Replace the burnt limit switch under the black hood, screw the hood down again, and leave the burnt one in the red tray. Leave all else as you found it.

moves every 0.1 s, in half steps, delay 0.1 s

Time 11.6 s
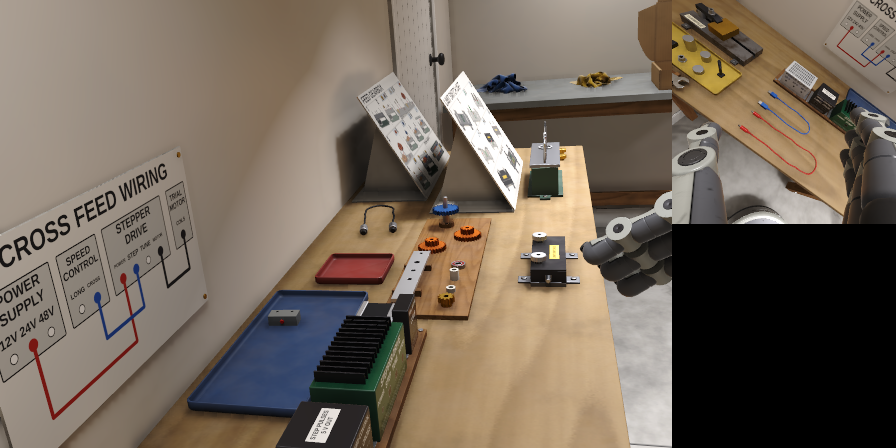C518 R560569370423564504479469593152t500408676i530590678m500590678r470590678e643439407

hold
B501500497
B503500489
B506500478
R498500501 B509500467
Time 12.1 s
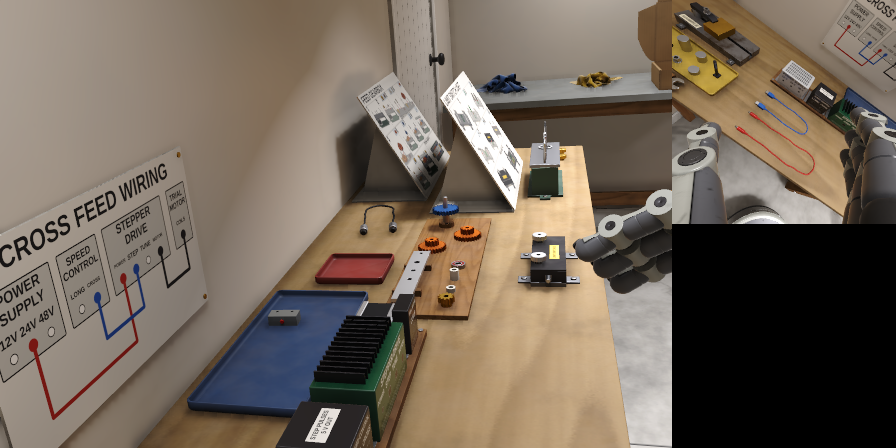C518 R557569374423564507483469594152t500408676i530590678m500590678r470590678e641439408

R497500503 B512500458
B515499449
B517499441
B518499434
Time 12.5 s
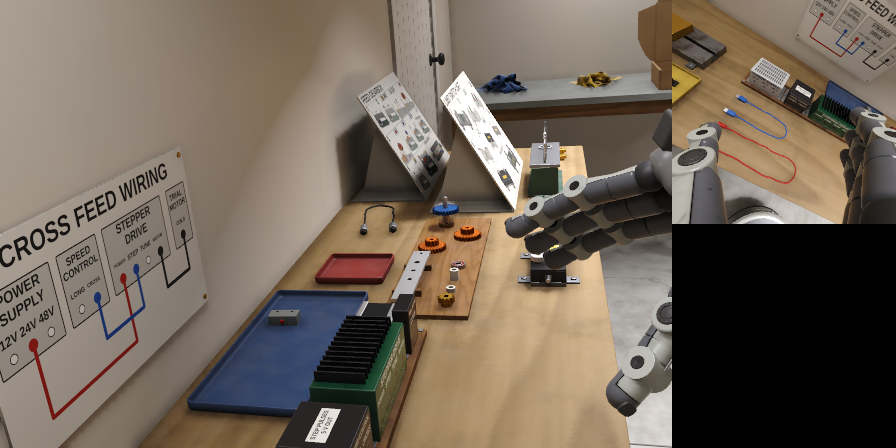C518 R542569394425564518497469595152t500408676i530590678m500590678r470590678e631439415

R499500502 B520499429
B521498425
B522498423
R499500502 B522498423
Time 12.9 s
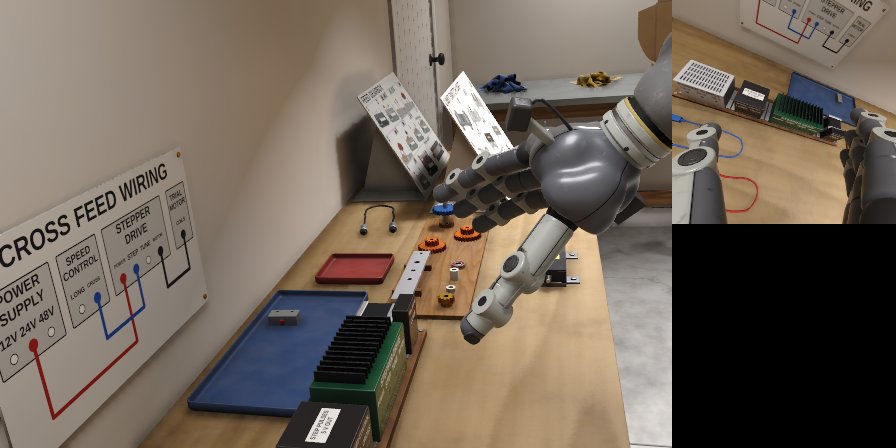C518 R526569428431564535519469593152t500408676i530590678m500590678r470590678e618439428

B522498424
B522498426
B521499430
B519499435
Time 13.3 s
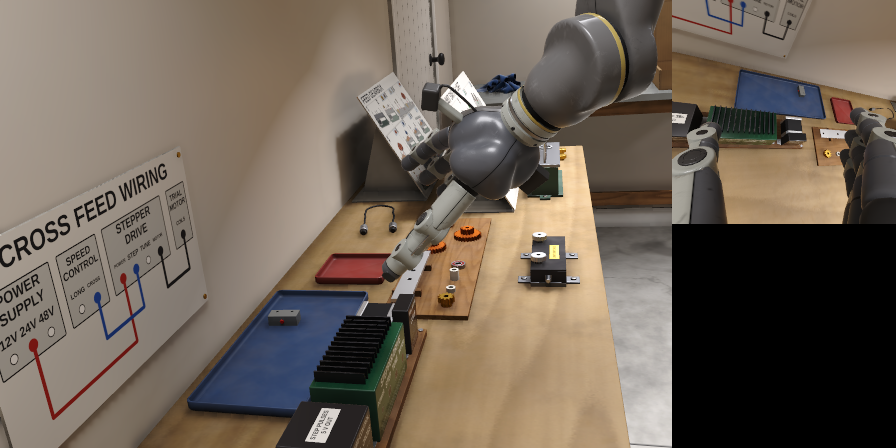C518 R518569465441564550539469587152t500408676i530590678m500590678r470590678e607439444

B516499440
B514499447
B512499457
R501500498 B510499467
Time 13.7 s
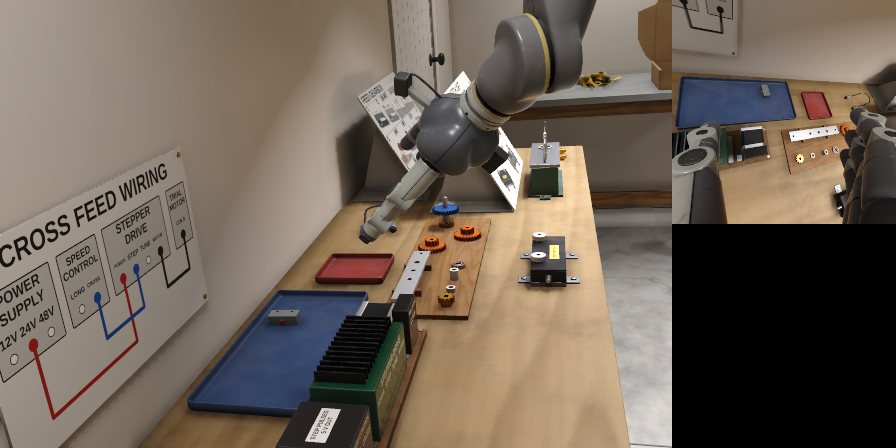C518 R518569492450564558553469579152t500408676i530590678m500590678r470590678e603439457

B507499477
R501498496 B503500488
R499498496
hold
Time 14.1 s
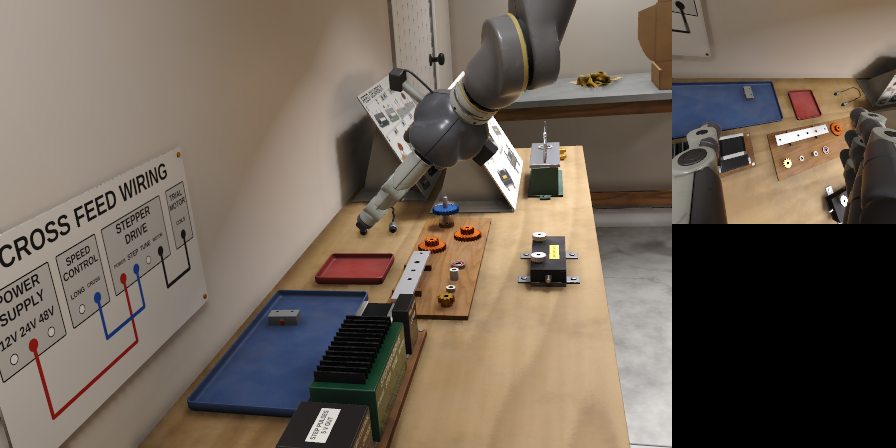C518 R519569498453564561556469577152t500408676i530590678m500590678r470590678e602439460

hold
hold
hold
R502500501
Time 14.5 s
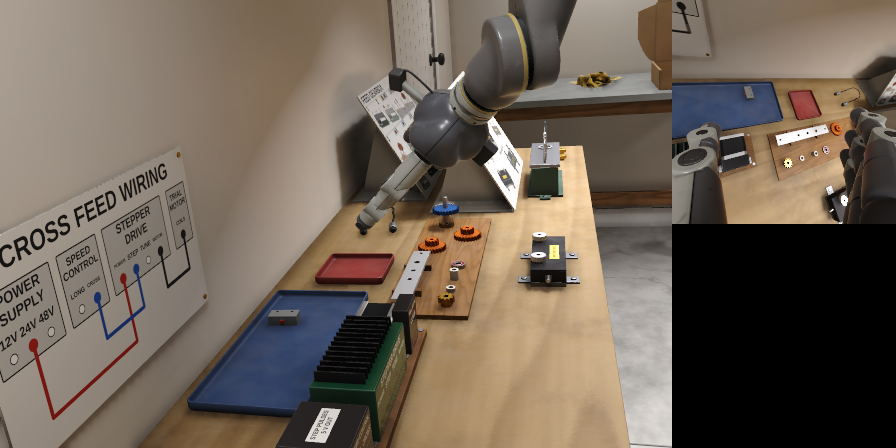C518 R519569498453564561556469577152t500408676i530590678m500590678r470590678e602439460

hold
hold
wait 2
R505502504497502503500t500508500i500492500m500492500r500492500
R508504508495506505500t500512500i500488500m500488500r500488500
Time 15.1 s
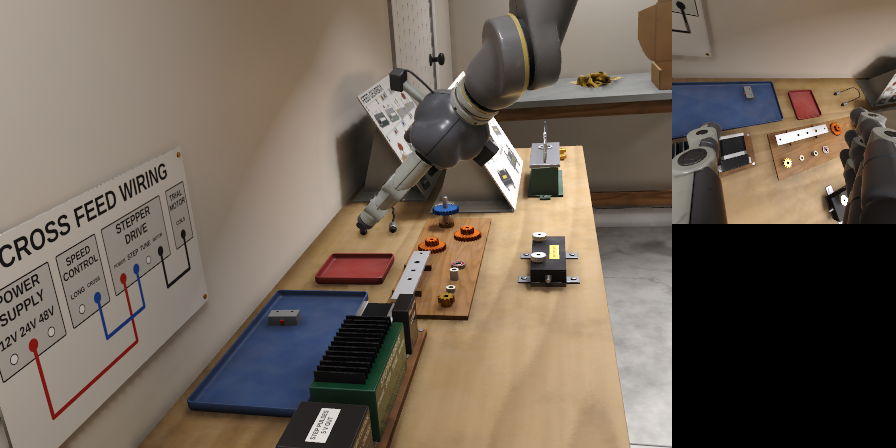C518 R519569498452564561557470577152t500408676i530590678m500590678r470590678e602439460

R513504514490510507500t500511500i500489500m500489500r500489500
R519506516487512511500t500509499i500490499m500490499r500490499
R525510522482516514500t500507499i500489499m500489499r500489499
R528512525479520515500t500507500i500489500m500489500r500489500
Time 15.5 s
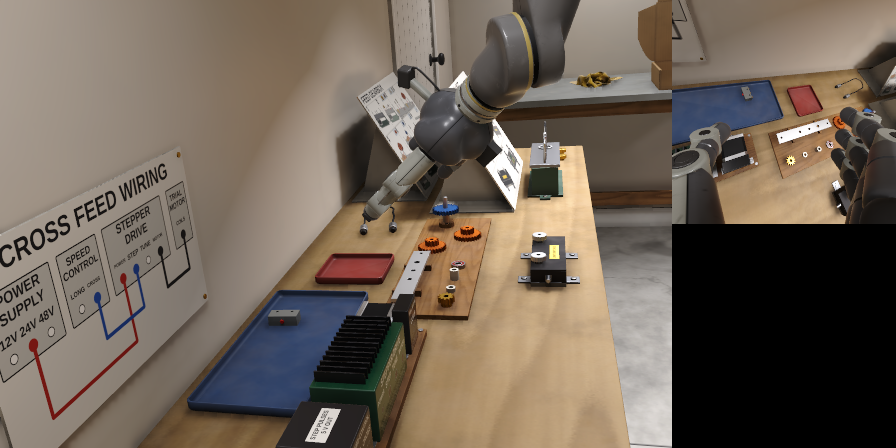C518 R523570501453566559565480574129t500422676i530574678m500574678r470574678e604438462

R531512529476522518500t500506500i500488500m500488500r500488500
R535514532474524520500t500507500i500488500m500488500r500488500
R537516533474526520500t500508500i500488500m500488500r500488500
R538516534472528519500t500509499i500488500m500488500r500488500
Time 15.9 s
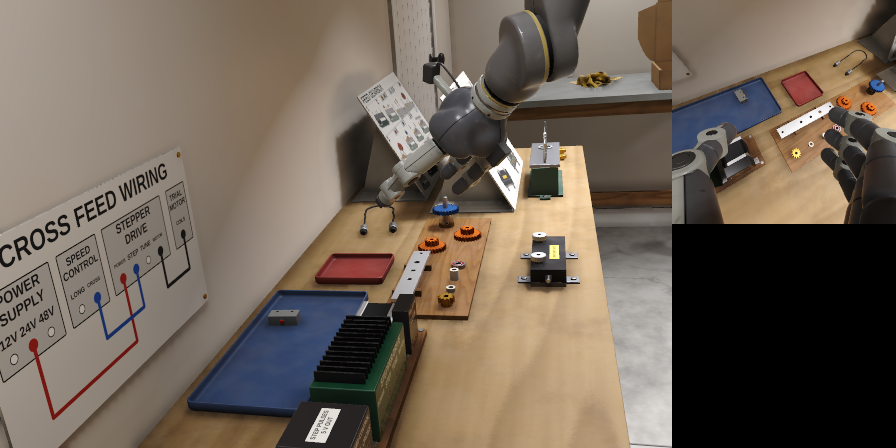C518 R530573508454570554578504562107t500429676i530559678m500559678r470559678e607437466

R538516535472528519500t500510499i500488500m500488500r500488500
R538514535472530519500t500510500i500488500m500488500r500488500
R538516535472530517500t500511500i500488500m500488500r500488500
R538516534472530517500t500511500i500488500m500488500r500488500
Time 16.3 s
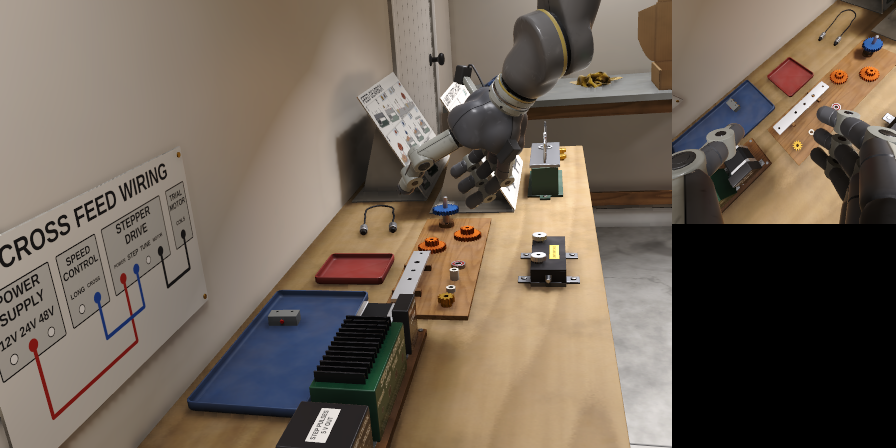C518 R538577515454574549587527540082t500440676i530545678m500545678r470545678e611436471

R538516534472530517500t500511500i500488500m500488500r500488500
R538516535473530515500t500512500i500490500m500490500r500490500
R538516535473530515500t500512500i500495500m500495500r500495500
R537516533473532515500t500512500i500496500m500496500r500496500
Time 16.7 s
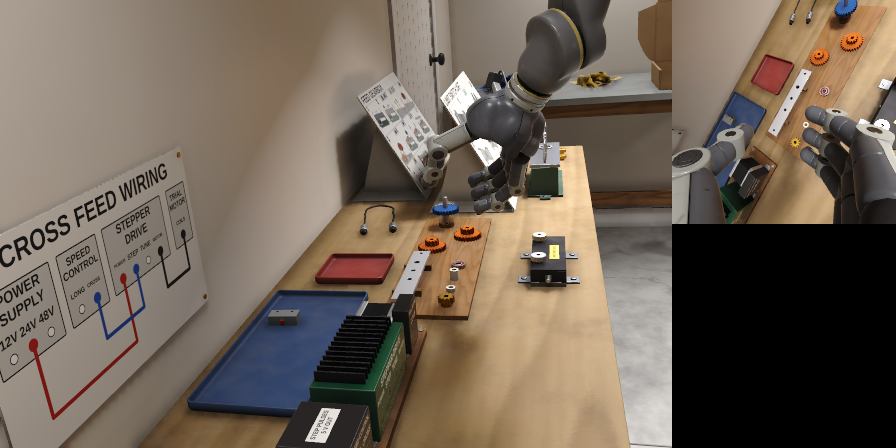C518 R546581523456579543589544512055t500453676i530531678m500531678r470531678e615436478

R537516533473532513500t500512500i500498500m500498500r500498500
R536518535473532513500t500504500i500499500m500499500r500499500
R536518535474532511500t500503499i500498499m500498499r500498499
R536516535473534507500t500504500i500499500m500499500r500499500
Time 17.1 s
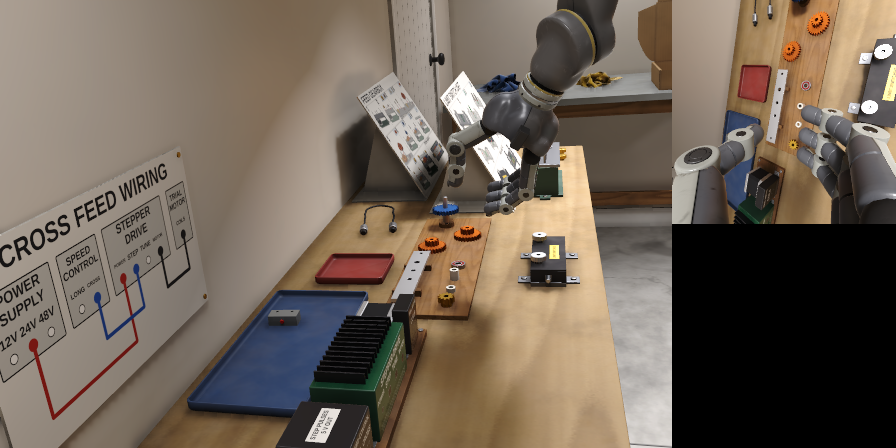C518 R554585530457582537583552480043t500463676i530529678m500529678r470529678e620438487

R537516533472534503500t500505500
R535516532473534499500t500505500i500501500m500501500r500501500
R534518534474534497500t500503499i500499500m500499500r500499500
R532518534474534497500t500502500i500501500m500501500r500501500
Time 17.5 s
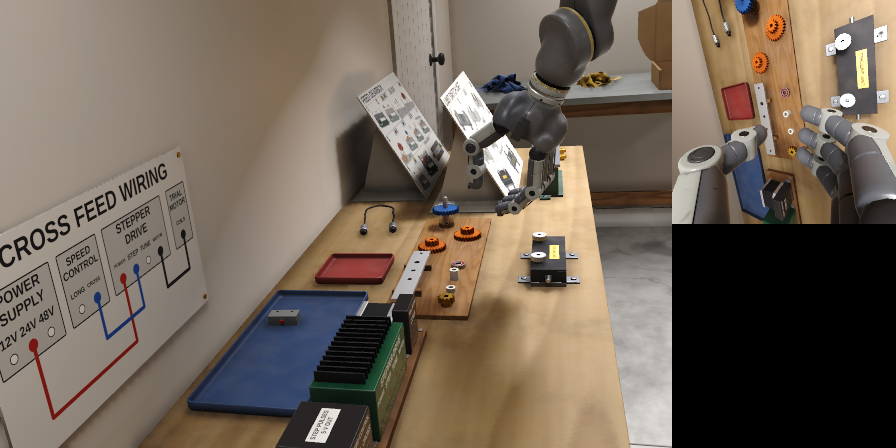C518 R562589538465589530573546449038t500468676i530529678m500529678r470529678e622439493

R533518532474536495500
R535518532475538493500
R533518532477538494500
R534518534479538492500e447516498
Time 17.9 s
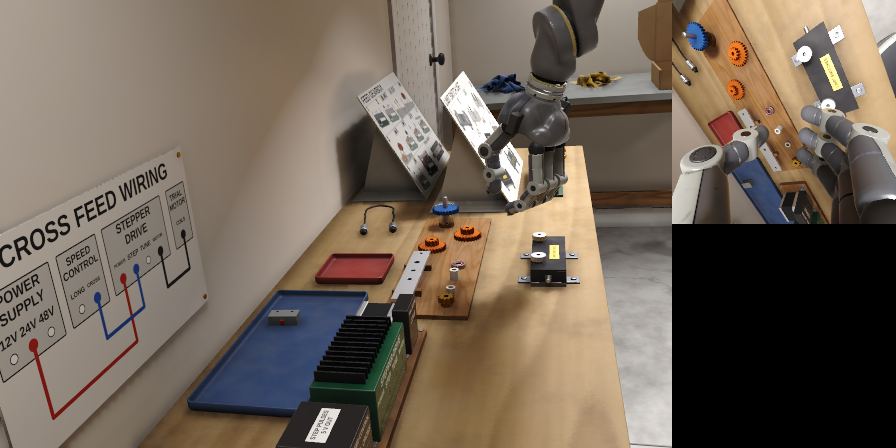C518 R570593545476595520556531423037t500469676i530529678m500529678r470529678e616441495

R536520535480538490500e437522497
R533520532480538488500e432526500
R533520532482538489500e428532499
R532520534485538487500e423540499
